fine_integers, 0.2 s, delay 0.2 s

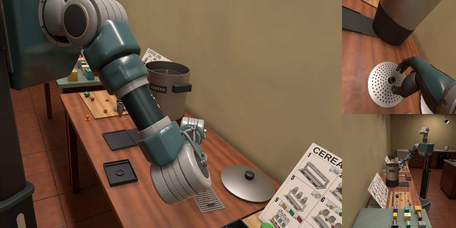R 433 -247 59, 0 1 -100, 93 36 0, 46, tips 15 17 124, 24 77 125, 7 77 125, -10 40 66, -21 39 60. Base. Camera -336 -552 656, 80 39 -45, 49 -86 12
43308,-24734,5897,-17791,-25843,-97,4558,1470,1653,12431,2386,7700,12501,655,7723,12495,-978,4003,6590,-2104,3933,5957,0,0,0

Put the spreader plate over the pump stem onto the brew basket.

43334,-24721,4856,-17822,-25850,-106,4558,1455,1661,12431,2383,7673,12498,652,7725,12491,-984,4021,6593,-2152,3943,5896,5,13,1
